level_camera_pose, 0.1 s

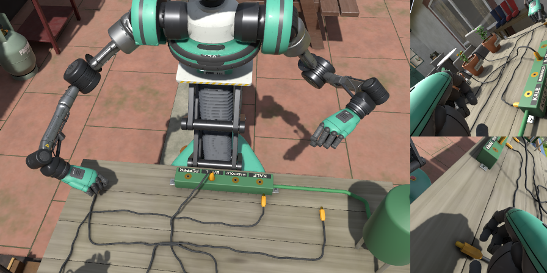R -417 1010 611, 1 100 8, 99 0 -12, 18, tips 17 24 107, 17 70 108, 6 44 74, -10 40 66, -22 39 60. L 308 839 633, -33 91 -25, 74 41 52, 18, tips 17 -24 106, 17 -70 108, 6 -43 74, -10 -40 66, -21 -39 60. Base. Camera 1035, -3 78 63, 100 4 0
R396753403501600508599500488018t500500500i500500500m500500500r500500500l500500500 L577710408467591475574541552018t500500500i500500500m500500500r500500500l500500500 B500500500

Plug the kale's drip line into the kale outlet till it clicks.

R396753402501600507599500489018t500499499m500501500 L577710408467591475574542552018m500499499r500499500l500500499
